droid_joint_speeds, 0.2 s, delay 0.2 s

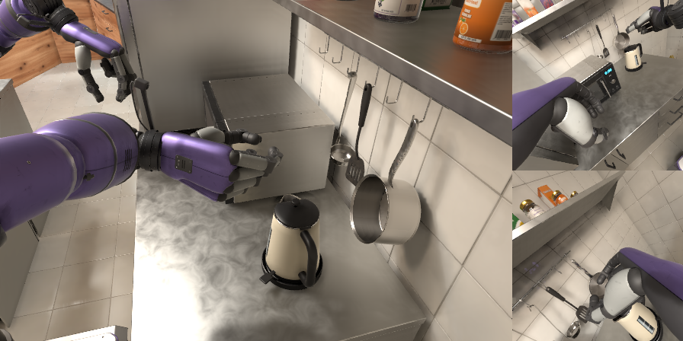R joints 118 18 -118 109 -150 91 20, 926 -91 405, 90 37 -20, 38 -92 -1, 21, tips 29 49 196, 29 116 198, 11 76 129, -17 71 115, -38 68 104. L joints 133 91 -100 135 96 -74 39, 519 451 350, 0 -18 -98, -98 21 -4, 46, tips 26 -46 218, 41 -118 220, 11 -118 220, -17 -71 116, -37 -68 104. Torso joints 504. Camera 728 -747 829, 20 78 -59, 97 -25 0

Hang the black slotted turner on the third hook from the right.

done
